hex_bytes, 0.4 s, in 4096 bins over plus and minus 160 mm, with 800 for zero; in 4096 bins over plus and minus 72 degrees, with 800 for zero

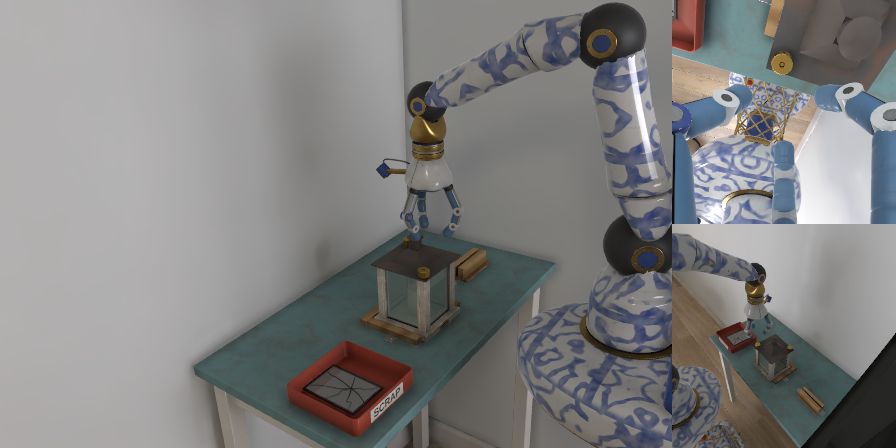R 147 515 1125, 0 100 0, 78 0 62, 53, tips 0 -35 147, 30 17 147, -30 17 147. Base. Camera 773, -3 40 92, 100 7 0

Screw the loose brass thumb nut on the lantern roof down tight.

63C9747848028003CB3FA8006E18028F889880370888F803800800800
